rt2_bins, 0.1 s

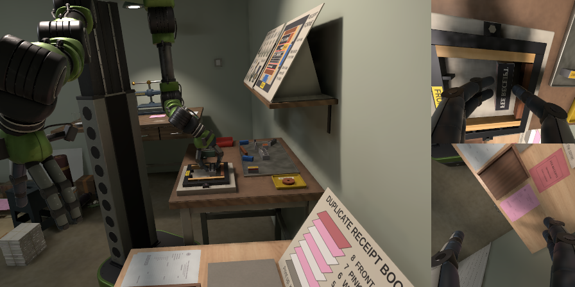R 529 -682 253, 0 0 -100, 100 0 0, 126, tips 0 -75 146, 12 74 147, -12 74 147. L 428 15 55, 14 8 -99, 86 49 17, 30, tips 0 24 145, 12 -23 147, -12 -23 147. Base. Camera 1013 -891 473, -50 82 -29, 86 50 -7

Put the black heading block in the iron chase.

0 128 128 128 128 128 128 0 128 128 128 128 128 128 128 128 128 132 130 128 128 128 128 195 128 128 128 128 128 128 128 128 128 128 128 128
